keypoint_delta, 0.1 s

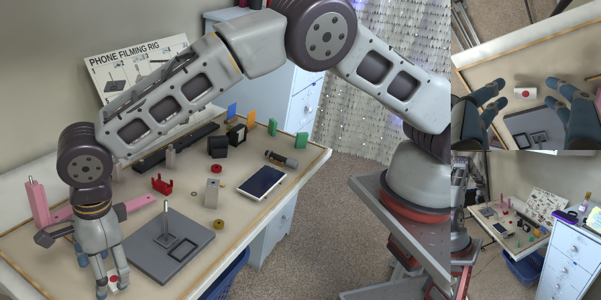R -182 556 458, 0 100 0, -61 0 79, 66, tips 18 -41 147, 18 41 146, -18 41 146, -18 -41 147. Base. Camera 1429, 4 52 85, 100 -7 0

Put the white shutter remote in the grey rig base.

R500516500503500496497500504t500500499i500500500m500500500r500500500 B500500500
